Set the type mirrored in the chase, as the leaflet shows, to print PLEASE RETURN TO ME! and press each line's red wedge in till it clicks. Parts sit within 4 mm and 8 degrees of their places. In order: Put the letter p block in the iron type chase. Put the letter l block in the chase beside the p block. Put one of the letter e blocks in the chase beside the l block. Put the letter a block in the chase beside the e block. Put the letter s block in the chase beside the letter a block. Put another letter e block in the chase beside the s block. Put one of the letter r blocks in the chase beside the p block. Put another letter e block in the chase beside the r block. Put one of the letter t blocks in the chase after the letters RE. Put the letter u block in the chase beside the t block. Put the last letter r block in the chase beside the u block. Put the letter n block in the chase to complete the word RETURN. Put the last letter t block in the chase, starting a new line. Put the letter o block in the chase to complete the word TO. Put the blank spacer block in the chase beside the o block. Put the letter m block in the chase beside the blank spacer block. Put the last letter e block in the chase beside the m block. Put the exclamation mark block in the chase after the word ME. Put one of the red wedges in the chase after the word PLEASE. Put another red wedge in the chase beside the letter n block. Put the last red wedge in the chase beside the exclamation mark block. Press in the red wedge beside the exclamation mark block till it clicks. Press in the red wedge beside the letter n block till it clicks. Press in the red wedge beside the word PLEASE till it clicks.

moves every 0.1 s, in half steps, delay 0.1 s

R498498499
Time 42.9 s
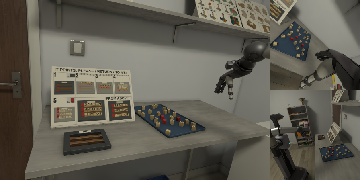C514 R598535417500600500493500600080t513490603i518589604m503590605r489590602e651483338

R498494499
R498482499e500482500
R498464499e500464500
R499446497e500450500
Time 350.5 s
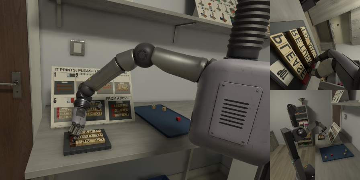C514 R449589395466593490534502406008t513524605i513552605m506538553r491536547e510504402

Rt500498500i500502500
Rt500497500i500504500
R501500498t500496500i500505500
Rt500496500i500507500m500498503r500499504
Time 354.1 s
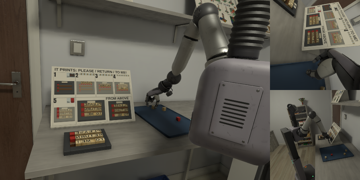C514 R541572466510598516415500553015t513519605i513559605m506536562r492534555e566460421

R642508540500576500500
R631512532500568500500
R610516523500556500500
R587518515500544500500
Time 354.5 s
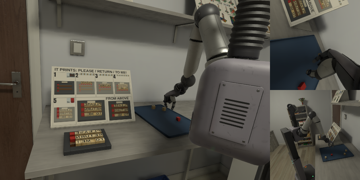C514 R563574472514599510441500581015t513519605i513559605m506536562r492534555e567462423

R554516509501528498500
R525508504
hold
hold
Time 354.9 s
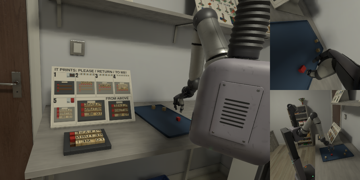C514 R572576473516598507455500589015t513519605i513559605m506536562r492534555e567464425

hold
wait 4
R497498496
hold
hold
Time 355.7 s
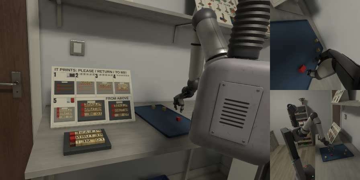C514 R572576473516598508455500589015t513519605i513559605m506536562r492534555e566464425

hold
R503520499t500499500i500501500
R504542500
R506554501
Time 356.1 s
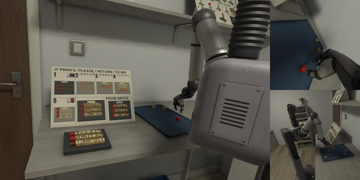C514 R572579473516598508455500589016t512519605i513560605m506536562r492534555e566467428

R508552502
R506540501502500501500
R504528500
R503516499
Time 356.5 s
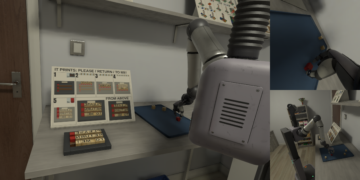C514 R574588474516598508455500589017t512519605i513560605m506536562r492534555e565473434

R501508498
hold
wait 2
Rt500506500i500495500
hold
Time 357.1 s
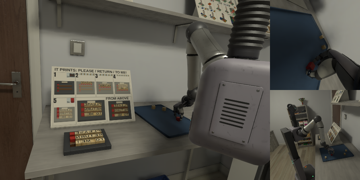C514 R574589474516598508455500589017t512519605i513560605m506536562r492534555e565475435

Rt500506500i500495500
Rt500505500i500495500
Rt500505500i500495500
Rt500502499i500498499
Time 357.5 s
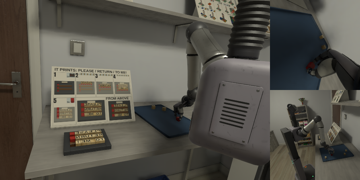C514 R574589474516598508455500589008t513525605i512555606m506536562r492534555e565475435

Rt501506498i501494498m500500499r500500499
Rt501510497i502490497m500500497r500500497
R498494499t501512497i502489497
R498486499i502489497m500500497
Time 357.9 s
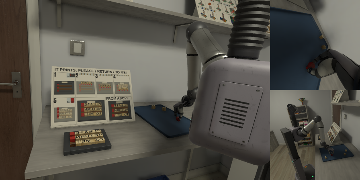C514 R574589474516598508455500589007t513526604i513554605m506537560r492534553e565474435

R499472497i501489497m500500497r500500498
R501460498r500500498
R481450494498490499500m500500497r500500498
R445446484497474496500
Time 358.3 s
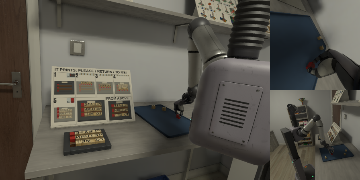C514 R572581474515598508452500588006t513526605i513554605m506537556r492534551e566469431

R405450474496454491500t501511496m500500497r500500498
R374462464495436488500
R357474457494424485500
R352482450494418485500t501511497m500501499r500501498
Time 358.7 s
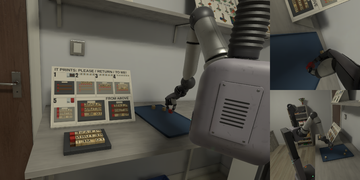C514 R553576469519598511427506568006t513526604i513554605m506537554r492534549e562462422

R355488444496416486500
R356492438499416488500
R361494434500418491500
R365498427500418491500m500500499r500501499
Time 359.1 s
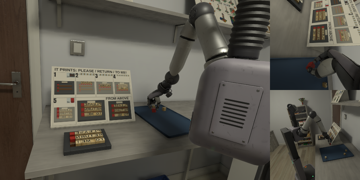C514 R528574459519596520404514523007t513526604i513554605m506538553r492535548e561461420

R370500425499418493500
R377500425501420494500
R383498426502420496500
R386498420504420497500
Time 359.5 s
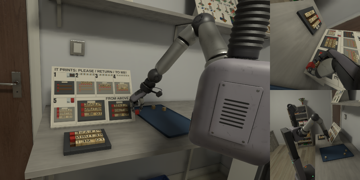C514 R506574446512595528405520474007t513526604i513554605m506538552r492536547e570472434

R386498411501418498500
R388502405501418498500
R390504400499416497500
R397506396498416499500
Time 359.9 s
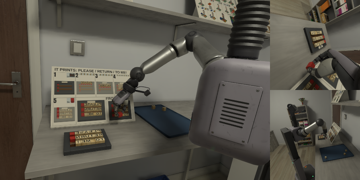C514 R485575430499594533430523432007t513526604i513554605m506538552r492536547e561487442

R401508392496416498500
R408508389496416500500
R413510387495416497500
R418512387495416497500
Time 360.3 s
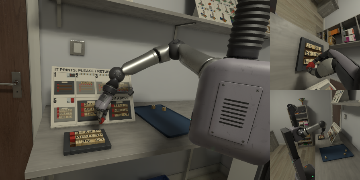C514 R468576412485595527473522406007t513526604i513554605m506538552r492536547e543497439

R425512391495418497500
R434514399495424497500
R446514411496434495500
R457516429496446495500
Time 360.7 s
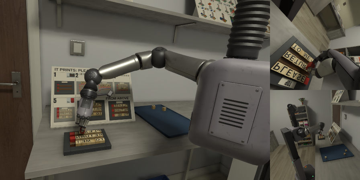C514 R455579394478596515520519404007t513526604i513554605m506538552r492536547e524507428

R470514450497460496500
R486510472498478499500
R496504486
hold
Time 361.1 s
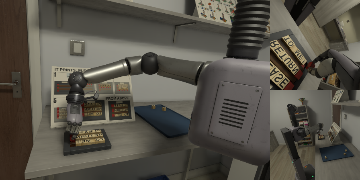C514 R451581387478597509537517409007t513526604i513554605m506538552r492536547e518512420

hold
hold
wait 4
R503498499t500511497i502488496
R503498499500498500500
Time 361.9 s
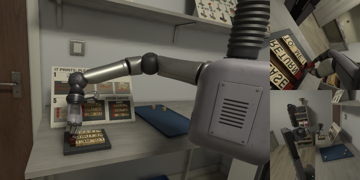C514 R451581387477597509537517409007t513526604i513554605m506538552r492536547e518512420

hold
hold
hold
R503508499496500498500e503516504
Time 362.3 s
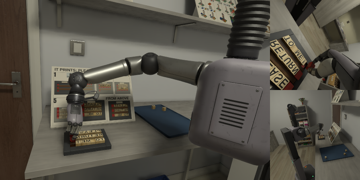C514 R452581387477597509538517409007t512526604i513553605m506538552r492536547e518512420

R504516497495502497500
R503522499495502497500
R502520496
R502516496
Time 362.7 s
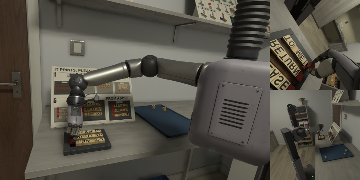C514 R452584387479598506537514408007t512526604i513553605m506538552r492536547e518516421

R502512496
R502510496496500500500
R502508496492500498500
R500510500485500494500
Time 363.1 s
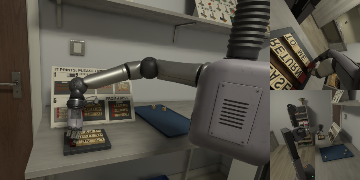C514 R452586387479598505537512408007t512526604i513553605m506538552r492536547e518517420

R500512504480500491500
R500512504478500490500
R499508502481500492500t502511497i502489497
R500502500
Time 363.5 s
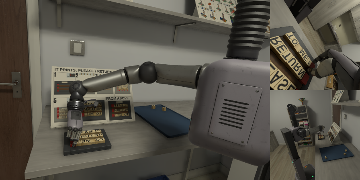C514 R452589387485598492538498407007t512525604i513553605m506538552r492536547e517523419

hold
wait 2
Rt501506499i501495499
Rt499500500i499500500
Rt500498500i500502500
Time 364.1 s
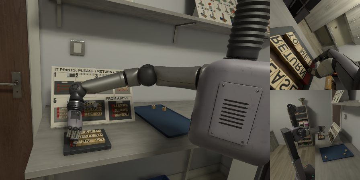C514 R452589387485598490538496407007t512525605i513553605m506538552r492536547e517524418

Rt500497500i500503500
Rt500496500i500504500
Rt501495500i500505500m500499502r500499502
Rt501495500m500499506r500499504
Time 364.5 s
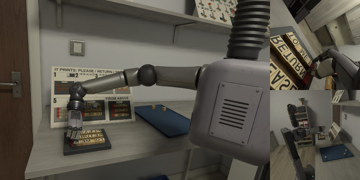C514 R452589387485598490538496407011t512523604i513556605m506538552r492536547e517524418

Rt501495500i500504500m499499507r500498505
Rm499500507r500499505
Rt502496500r500499505
Rt502496501m500500502
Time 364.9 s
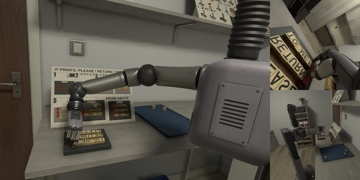C514 R452589387485598490538497407015t512521604i513561605m505536560r492534552e517524418

R500500500t502495501m500500502
R500498500i500499500
R500492500i500498500
R500484500
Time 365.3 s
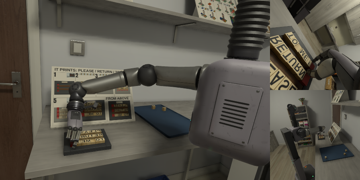C514 R452588387485598490538497407016t513520604i513561605m505536562r492533555e517524418

R500474500
R501472498500506500500
R501476498500518500500
R501482498502530501500t499501500
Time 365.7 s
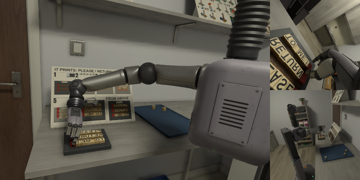C514 R452585387485598491536497407018t514517605i513560605m505536562r492533555e518521420

R501486498502536501500t499503500
R502488496502538501500
R500486496502538501500
R499486497504538502500
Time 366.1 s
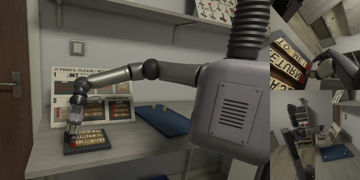C514 R452582387483598495515498401016t513519605i513560605m505536562r492533555e522516426

R499486497504538502500
R501488498502534501500
R502490496500528500500e515486515
R501492498500518500500
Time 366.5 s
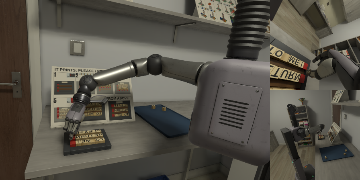C514 R452580387482598501492500400016t513519605i513560605m505536562r492533555e525512430

hold
hold
hold
hold
Rt512506500i500507500m500501503r500500501
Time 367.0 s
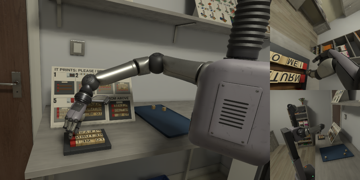C514 R452580387482598502487499401016t513519605i513560605m505536562r492533555e526511430

Rt533521493i501531496m499510527r500499513
Rt543538480i504548487m498546543r497520540
Rt532550467i507548481m498583526r495563541
Rt503553461i507531482m500584498r494588513
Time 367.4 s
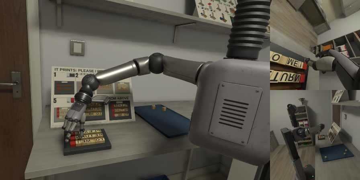C514 R452580387482598502487499401025t557551589i516604596m503575606r489549594e526511430

Rt492536472i506516487
Rt492517486i503503497m501512491r499528488
Rt496501501i499491507m500496503r500504496
Rt496489509i493466521m499464516r501480512
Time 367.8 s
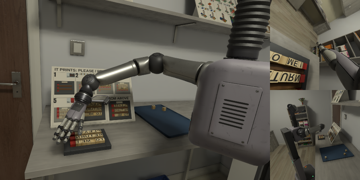C514 R452580387482598502487499401021t551585562i521615587m504623592r486615588e526511430

Rt490477512i492442521m500427501r503440508
Rt480466507i496434511m501421472r505421479
Rt472461497m502446461r505439461
Rr503473461
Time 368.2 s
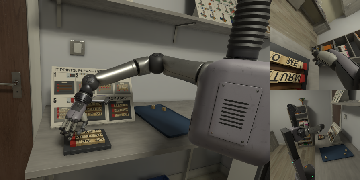C514 R452580387482598502487499401000t532555573i514549607m504540577r491538577e526511430

Rt487485495i500491498
Rt494494498i500498499m500499495
R501502498i500497499m500500496r500500496
R502514496t499498499i500499500
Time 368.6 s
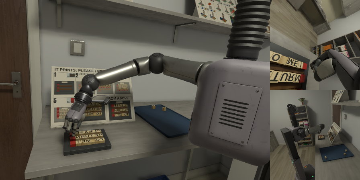C514 R452580387482598502487499401000t519538568i515540605m505536564r492533558e526511430

R500528496503502499500
R500534496t499499500
R499532497t499500500
R501528498500500500500
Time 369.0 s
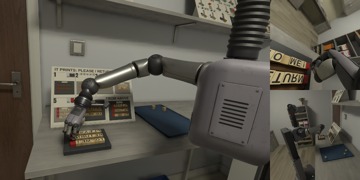C514 R451586387483598503486501401000t518537568i515540605m505536563r492533556e525514429

R503526499
R503526499
R502530501
hold
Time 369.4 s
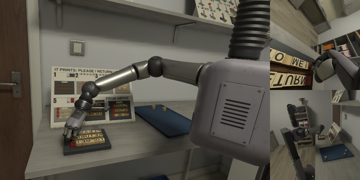C514 R452587386482598502486500401000t518537567i515537603m505536563r492533556e525515429

R500526504
R501514507i499505502
R501498507i499506502
R502484505i499507502
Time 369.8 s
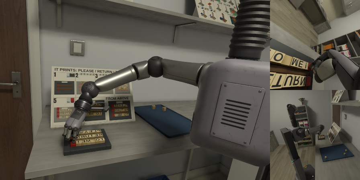C514 R452587387482598503486500401000t518537567i515539604m505536563r492533556e525515429

R499474506
R488474530i499503501
R479488552i500502501
R481508549i499500500
